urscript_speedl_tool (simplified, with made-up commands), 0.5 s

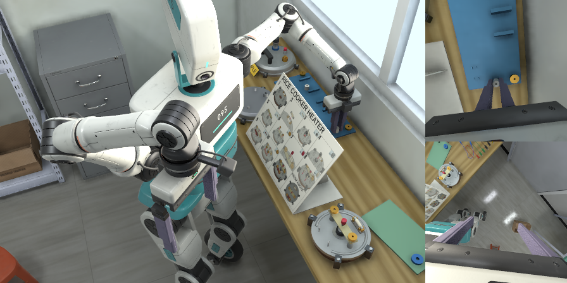R -87 749 507, 0 100 0, -54 0 -84, 128. L 404 1264 1250, 0 100 0, 94 0 33, 18. Base. Camera 1299, -4 72 69, 100 6 0

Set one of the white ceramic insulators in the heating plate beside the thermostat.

right: speedl(in_tool([0.000, 0.000, 0.000, 0.00, 0.00, 0.00]), a=5)
right: rq_move(0)
left: speedl(in_tool([-0.110, -0.029, -0.154, 0.00, 0.00, 0.00]), a=5)
left: rq_move(228)
set_base([0.000, 0.000, 0.000])
